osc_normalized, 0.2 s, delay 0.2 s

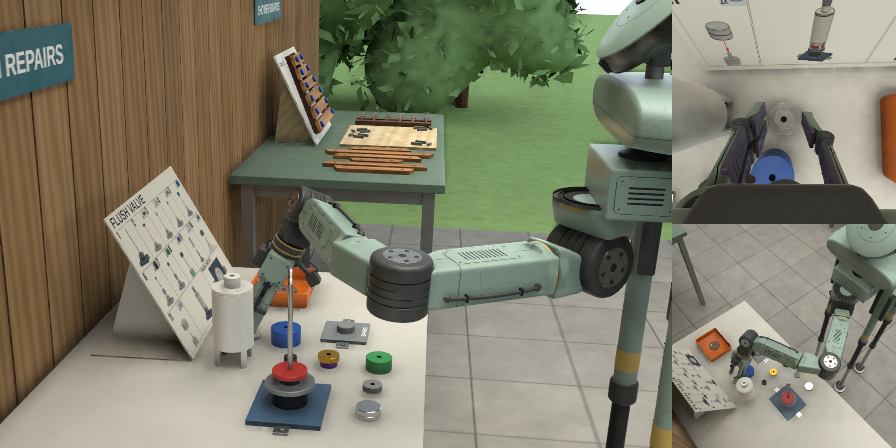R 823 -117 48, 45 0 -89, 0 -100 0, 46. Base. Camera 496 1372 691, 11 -95 -29, -99 -12 2

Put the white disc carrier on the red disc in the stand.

[0.000, 0.000, -0.014, 0.000, 0.000, 0.000, 0.73, 0.000, 0.000, 0.000]
